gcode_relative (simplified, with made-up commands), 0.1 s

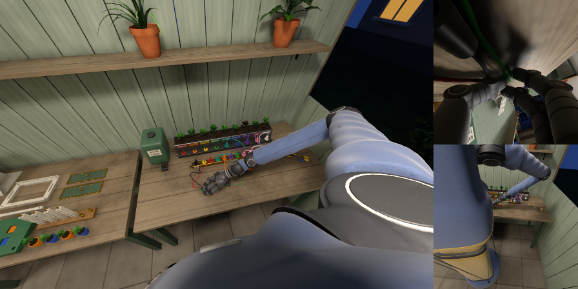R 527 -120 863, 12 81 -58, -86 37 34, 0, tips 0 -9 175, 15 19 179, -15 1 174. Base. Camera 127 -39 1737, 61 -26 -75, -40 -92 0

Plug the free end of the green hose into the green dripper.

G91 G1 X0.0 Y-0.7 Z1.4
